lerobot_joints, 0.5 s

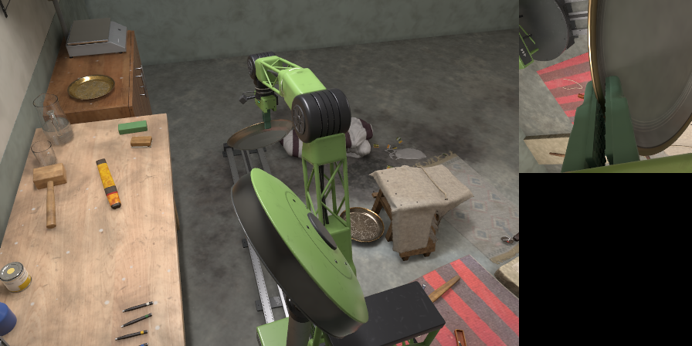R joints -1 18 89 0 87 -90, 715 8 1060, -25 0 -97, 97 1 -25, 4. Torso joints 371. Base. Camera -449 419 2013, 69 -22 -69, -31 -95 0
{"j1.pos": -0.7, "j2.pos": 18.5, "j3.pos": 89.4, "j4.pos": 0.0, "j5.pos": 86.5, "j6.pos": -90.1, "grip.pos": 4, "t1.pos": 371.0, "forward.pos": 0.0, "left.pos": 0.0, "turn_left.pos": 0.0}

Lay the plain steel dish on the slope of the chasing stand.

{"j1.pos": -0.7, "j2.pos": 18.3, "j3.pos": 89.4, "j4.pos": -0.1, "j5.pos": 86.1, "j6.pos": -90.1, "grip.pos": 0, "t1.pos": 371.2, "forward.pos": 101.7, "left.pos": -11.3, "turn_left.pos": -18.5}
